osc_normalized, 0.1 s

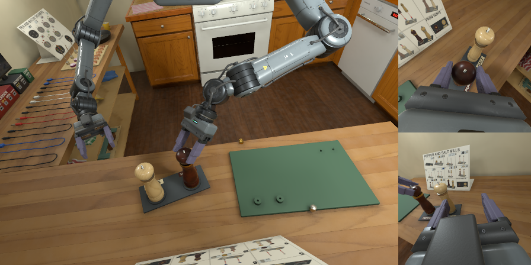R 580 -171 186, 70 69 -18, 70 -71 0, 78. L 532 109 173, 62 -37 -70, -52 -86 0, 55. Base. Camera 898 328 686, -64 -28 -71, -29 95 -11

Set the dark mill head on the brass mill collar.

[0.000, 0.000, 0.000, 0.000, 0.000, 0.000, -0.66, -0.002, -0.004, -0.006, 0.000, 0.000, 0.000, 0.05, 0.000, 0.000, 0.000]
